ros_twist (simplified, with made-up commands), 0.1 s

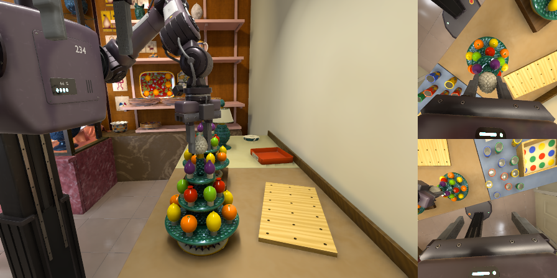R 392 -205 1353, 0 0 -100, 0 -100 0, 110. L 453 43 1135, 0 0 -100, 63 77 0, 37. Base. Camera 603 -459 1290, -23 94 -25, 97 24 -2

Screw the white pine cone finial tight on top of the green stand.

right_twist: {linear: {x: 0.000, y: 0.000, z: 0.000}, angular: {x: 0.00, y: 0.00, z: 0.00}}
right_gripper: {position: 0.110}
left_twist: {linear: {x: 0.000, y: 0.000, z: 0.000}, angular: {x: 0.00, y: 0.00, z: -0.30}}
left_gripper: {position: 0.000}
cmd_vel: {linear: {x: 0.000, y: 0.000}, angular: {z: 0.00}}
